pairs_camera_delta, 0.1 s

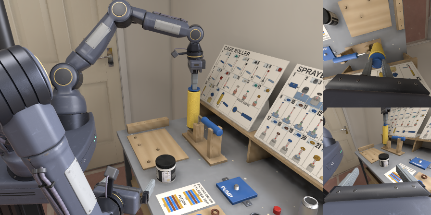R -84 207 703, 25 -15 96, 97 7 -24, 110. L 144 -98 1109, 3 91 40, -2 -40 92, 26. Base. Camera 1424, -3 -92 -40

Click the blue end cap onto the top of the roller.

R: position x=+0 y=+0 z=+0 | L: position x=+0 y=-4 z=-2 grip=-8 | base forward=+0 left=+0 turn_left=+0.0
